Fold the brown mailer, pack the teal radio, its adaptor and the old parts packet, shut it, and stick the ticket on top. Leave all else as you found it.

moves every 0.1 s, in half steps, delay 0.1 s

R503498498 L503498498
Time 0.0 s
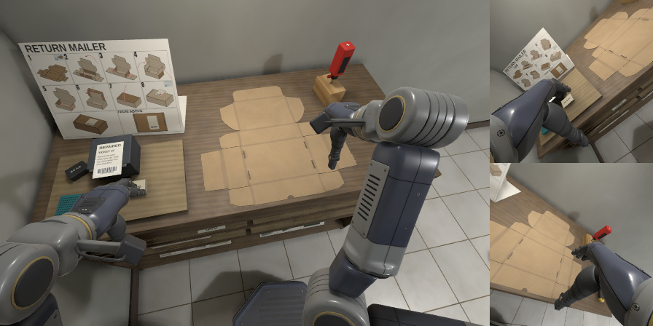C560 R554600325500600500496500600096t515488623i521606624m504606625r487607622l472604602e543601245 L452609283500600499504499400096t515512623i521394624m504394625r487393622l472396602e438614207

R502494499 L503494498
R502482499e500482500 L502480499e500482500
R503466498e500466500 L502464499e502466499
R502452496e500454500 L503452498e500456500
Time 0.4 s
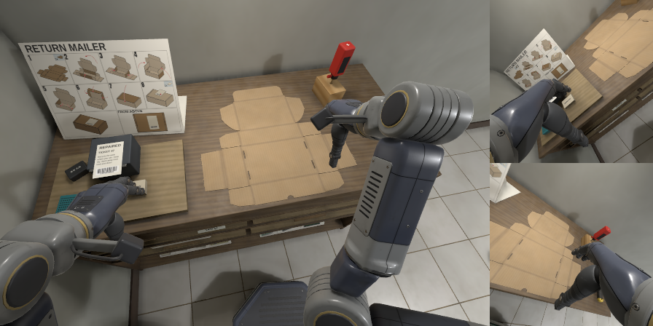C560 R554597325500600500496500600096t515488623i521606624m504606625r487607622l472604602e543599245 L452606283500600499504499400096t515512623i521394624m504394625r487393622l472396602e438612207

R502446496e500450503 L503446498e498450504
R502446499e500450503 L502446499e498450504
R502452499e501454502 L502452499e498456501
R503456498e500458500 L503456498e500458500
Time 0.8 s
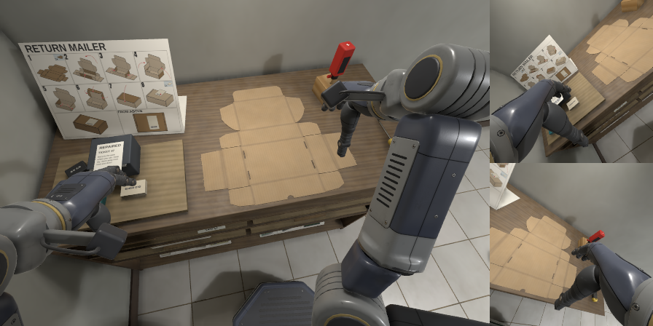C560 R554585325500600500496500600096t515488623i521606624m504606625r487607622l472604602e543586246 L452593283500600499504499400096t515512623i521394624m504394625r487393622l472396602e438599207

R503462498e500462500 L502460496e502462499
R503472498e501470494 L502472496e506472495
hold
hold
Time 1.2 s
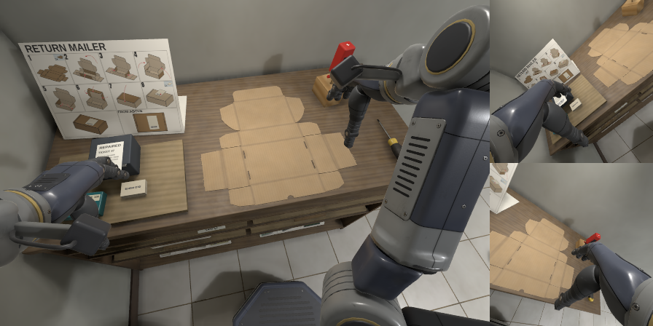C560 R554579325500600500496500600096t515488623i521606624m504606625r487607622l472604602e543580245 L452588283500600499504499400096t515512623i521394624m504394625r487393622l472396602e439593206

L502498499
hold
hold
B500499502
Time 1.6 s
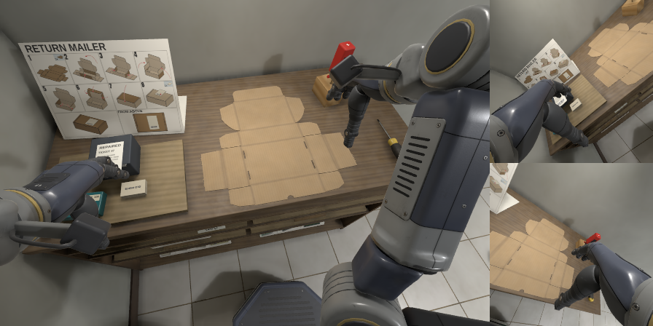C560 R554579325500600500496500600096t515488623i521606624m504606625r487607622l472604602e543580245 L452588283500600499504499400096t515512623i521394624m504394625r487393622l472396602e438593207

B503494513
B508486530
B511480544
B512478547
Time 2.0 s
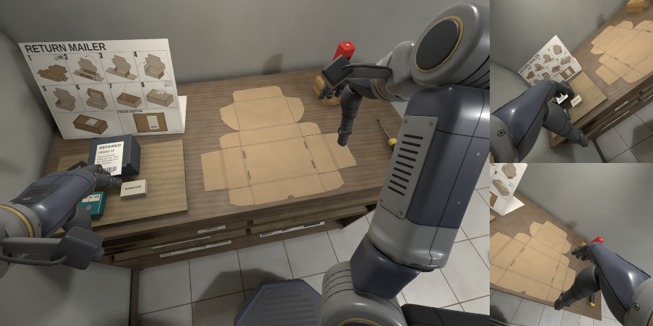C560 R550579326500600500490500600096t515488623i521606624m504606625r487607622l472604602e544580246 L450588278501600499510499400096t515512623i521394624m504394625r487393622l472396602e441592203

B510481539
B506489523
hold
hold
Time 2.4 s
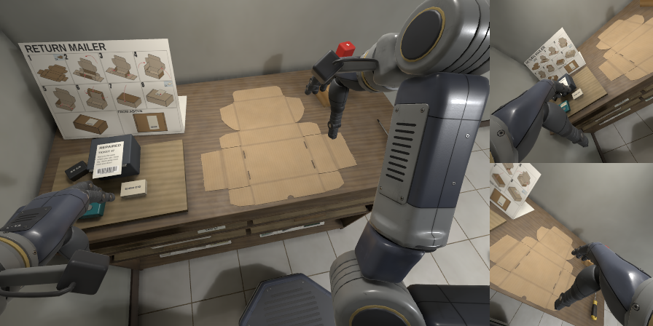C560 R545579330500600500481500598096t515488623i521606624m504606625r487607622l472604602e546580248 L451587272500600499519499402096t515512623i521394624m504394625r487393622l472396602e449593194

hold
hold
hold
hold
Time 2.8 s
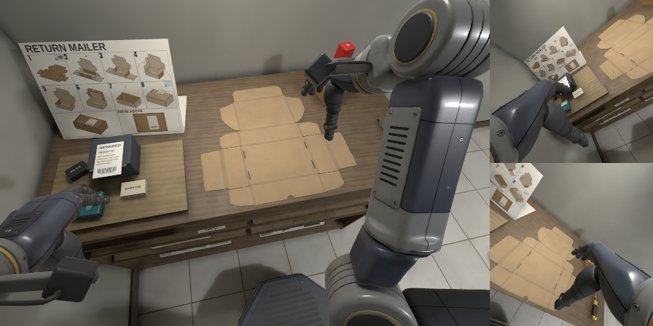C560 R544579329500600500481500598096t515488623i521606624m504606625r487607622l472604602e546580248 L449588271501600499519499402096t515512623i521394624m504394625r487393622l472396602e448593194

hold
hold
hold
hold
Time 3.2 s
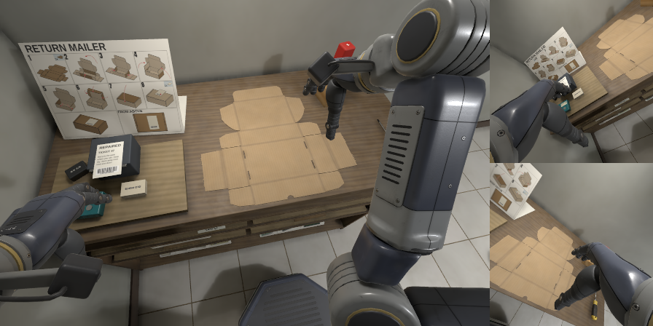C560 R544579329500600500481500598096t515488623i521606624m504606625r487607622l472604602e546580248 L449588272500600499519499402096t515512623i521394624m504394625r487393622l472396602e448593194

R506498501
R506494505503500500500
R507484512507502502500e505504516
R510474520511504505500e508506529
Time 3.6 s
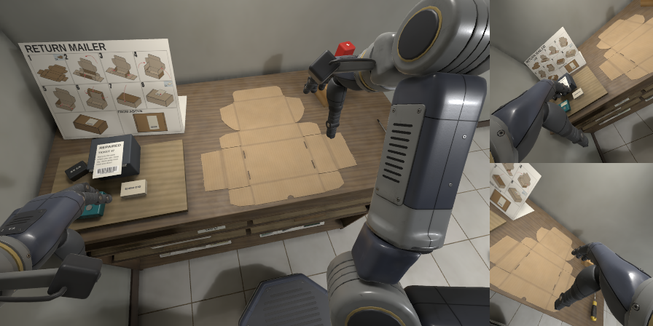C560 R544578330500600501481499598096t515488623i521606624m504606625r487607622l472604602e546580249 L450588272500600499519499402096t515512623i521394624m504394625r487393622l472396602e448593194

R517466530515504507500e512508536
R520458537518504507500e516510545
R522450541522504506500e521512552
R525444544525504507500e526516556
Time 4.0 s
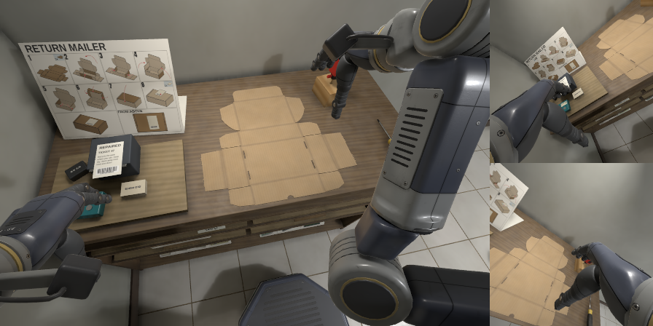C560 R547570338496599513484487598096t515488623i521606624m504606625r487607622l472604602e548581257 L450588272500600499519499402096t515512623i521394624m504394625r487393622l472396602e448593194

R526438546528504507500e533518562
R526434546529502506500e542516571
R526432543531500505500e552518574
R526434538531500505500e560516575
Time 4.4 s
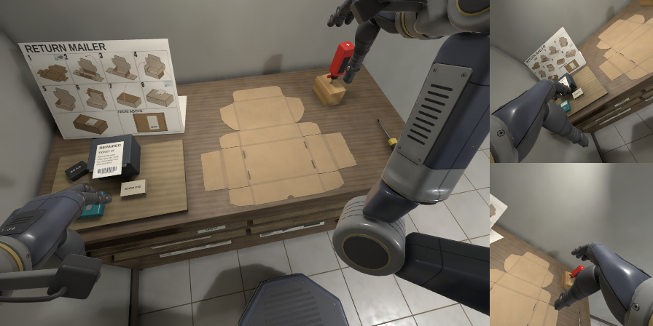C560 R552556349493594534487466593096t515488623i521606624m504606625r487607622l472604602e556584270 L450588272500600499519499402096t515512623i521394624m504394625r487393622l472396602e448593194

R522438533530498503500e570518575
R516448528527496500500e578516572
R511462525523494498500e584514567
R508480521518492494500e592514561
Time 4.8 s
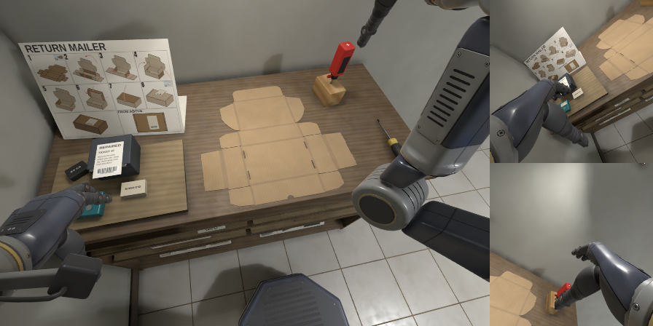C560 R555544357492585553486447583096t515488623i521606624m504606625r487607622l472604602e570588287 L450588272500600499519499402096t515512623i521394624m504394625r487393622l472396602e448593194

R508502521511490492500e603514556
R508524521506490491500e609512547
R510546520499490488500e610514536
R515568517492490489500e611510526
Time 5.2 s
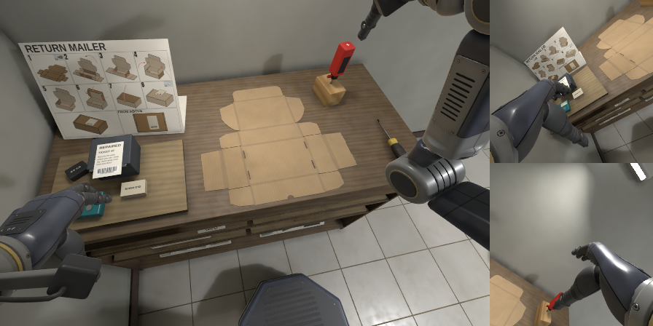C560 R557546363494581558476442578096t515488623i521606624m504606625r487607622l472604602e592590299 L450588272500600499519499402096t515512623i521394624m504394625r487393622l472396602e448593194

R523586515485492489500e612510517
R531600512477494489500e608506508
R540610508472496493500e603504499
R547616500469500495500e600504491
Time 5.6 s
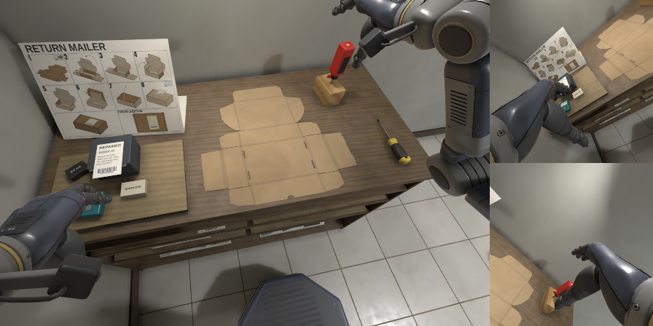C560 R562566366499588547467455583096t515488623i521606624m504606625r487607622l472604602e616592303 L450588272500600499519499402096t515512623i521394624m504394625r487393622l472396602e448593194

R552616494468502496500e594502486
R557612486466506498500e583498481
R559606479466508498500e573498478
R557598476467510499500e568496478
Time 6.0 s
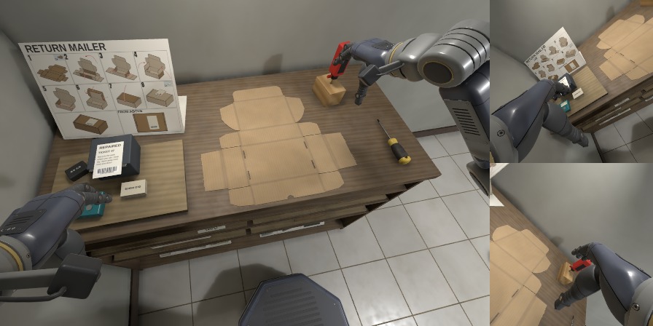C560 R573592363503597524469478593096t515488623i521606624m504606625r487607622l472604602e637593300 L450587272500600499519499402096t515512623i521394624m504394625r487393622l472396602e449593194

R554590473470510502500e559498476
R549576472472510503500e549500476
R542564472477510502500e537498480
R536550474480510503500e530498483
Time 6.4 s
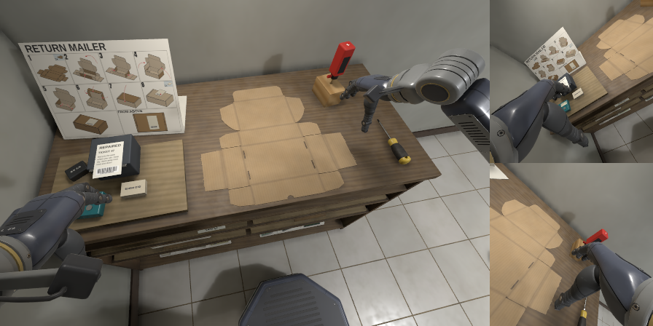C560 R584611357503600502476499597096t515488623i521606624m504606625r487607622l472604602e650593295 L450587272500600499519499402096t515512623i521394624m504394625r487393622l472396602e448593194

R527536480484506502500e523496488
R518522487490504500500e512498493
R510510493e503500498
hold
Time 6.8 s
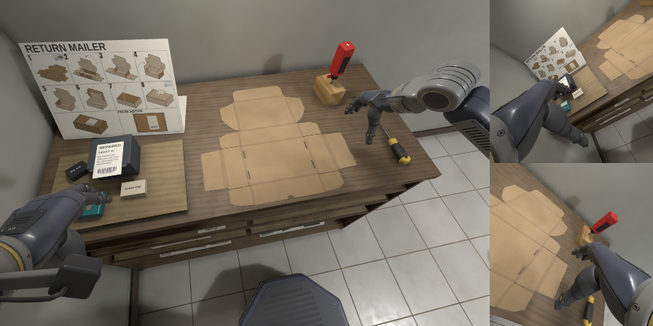C560 R589619353502600492481509598096t515488623i521606624m504606625r487607622l472604602e656592291 L450588272500600499519499402096t515512623i521394624m504394625r487393622l472396602e448593194

R502500499500500500500
R500498497
hold
R503512508 L508510514
R507544527 L523536548497500500500
